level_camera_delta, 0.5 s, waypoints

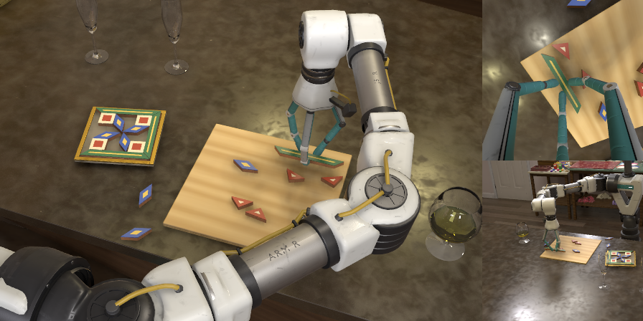R 139 955 947, 0 100 0, -98 0 -22, 20, tips 0 -15 199, 16 10 199, -14 8 199. Base. Camera 1820, 0 72 70, 100 0 0

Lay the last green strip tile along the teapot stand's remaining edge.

R401486519500458500485t500504499i494496497m505498499 B500500500
